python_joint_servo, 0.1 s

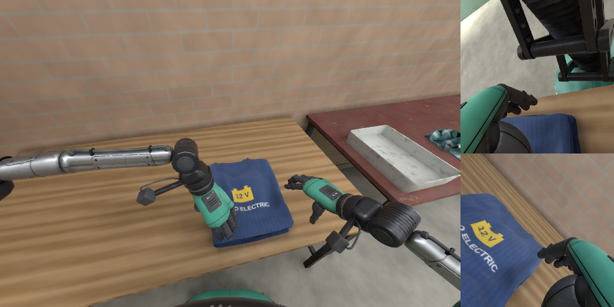R joints -34 53 8 140 36 -41 10, 358 -212 165, 26 9 -96, 85 45 27, 96, tips 15 -12 123, 21 106 124, 4 107 125, -13 107 122, -28 104 102. L joints 79 44 -94 122 92 -70 -66, 304 54 171, 27 11 -96, 72 63 28, 96, tips 15 12 123, 21 -104 125, 4 -106 125, -12 -107 122, -28 -103 103. Torso joints 341. Base. Head 0 42. Camera 101 0 621, 72 0 -70, 0 -100 0
right.servo_j([-0.602, 0.919, 0.147, 2.450, 0.632, -0.715, 0.167])
right.gripper.move(0.096)
right.move_thumb(0.015, -0.012, 0.123)
right.move_index(0.021, 0.106, 0.124)
right.move_middle(0.004, 0.107, 0.125)
right.move_ring(-0.013, 0.107, 0.122)
right.move_little(-0.028, 0.104, 0.102)
left.servo_j([1.386, 0.765, -1.642, 2.127, 1.602, -1.217, -1.154])
left.gripper.move(0.096)
left.move_thumb(0.015, 0.012, 0.123)
left.move_index(0.021, -0.104, 0.125)
left.move_middle(0.004, -0.106, 0.125)
left.move_ring(-0.012, -0.107, 0.122)
left.move_little(-0.028, -0.103, 0.103)
torso.move(0.341)
base.move(0.000, 0.000, 0.000)
head.move(-0.001, 0.733)

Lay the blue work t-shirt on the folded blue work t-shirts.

right.servo_j([-0.597, 1.043, 0.203, 2.395, 0.803, -0.679, 0.096])
right.move_thumb(0.015, -0.013, 0.123)
right.move_little(-0.028, 0.105, 0.103)
left.servo_j([1.393, 0.874, -1.634, 2.156, 1.641, -1.165, -1.139])
left.move_index(0.021, -0.105, 0.125)
left.move_ring(-0.012, -0.106, 0.122)
left.move_little(-0.028, -0.104, 0.103)
